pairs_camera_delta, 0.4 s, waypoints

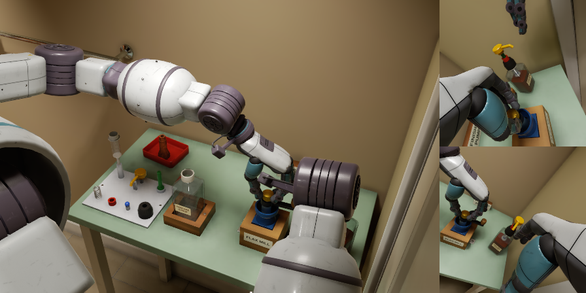R 202 166 858, 0 78 62, 57 -51 65, 119, tips 21 -14 152, 30 130 154, 6 130 155. L 116 113 1069, -1 78 63, -100 -6 6, 18, tips 23 -39 152, 33 -75 154, 9 -79 154. Camera 918, 0 -78 -62

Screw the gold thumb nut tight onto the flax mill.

R: position x=+0 y=+1 z=+0 rotation rx=-0.1 ry=+0.0 rz=+0.0 | L: position x=+0 y=-3 z=+2 rotation rx=-0.8 ry=+24.9 rz=+19.7 grip=-15 thumb thumb_x=-2 thumb_y=-9 thumb_z=-2 index index_x=-1 index_y=+3 index_z=-1 middle middle_x=+0 middle_y=+7 middle_z=-2
